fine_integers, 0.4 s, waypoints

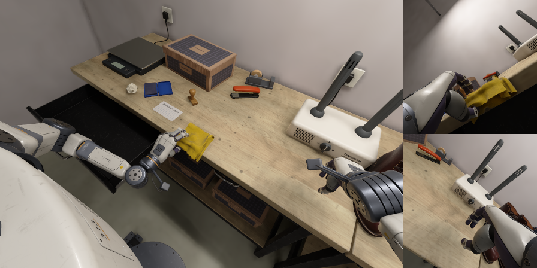R 566 -334 1032, 9 1 -100, 99 7 9, 34, tips 15 22 125, 24 71 125, 6 71 125, -10 40 66, -21 39 60. L 496 139 909, 87 0 -50, -50 0 -87, 44, tips 15 -17 124, 24 -76 126, 6 -76 126, -10 -40 66, -21 -39 59. Base. Camera 166 -186 1510, 52 37 -77, 61 -79 3
56632,-33398,103195,20981,22581,1097,3354,1469,2236,12468,2385,7078,12541,635,7102,12537,-980,4018,6586,-2138,3940,5953,49587,13897,90938,-15860,15788,-9118,4398,1532,-1737,12449,2373,-7628,12551,610,-7643,12551,-951,-4009,6568,-2104,-3923,5936,0,0,0

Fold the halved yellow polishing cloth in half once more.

56621,-33397,103199,20980,22582,1098,3335,1535,2258,12508,2403,7082,12544,586,7117,12525,-986,4033,6519,-2115,3940,5955,49304,13909,92008,-15809,15878,-9154,4382,1543,-1736,12449,2370,-7634,12548,606,-7649,12547,-953,-4010,6568,-2081,-3925,5949,1,0,0
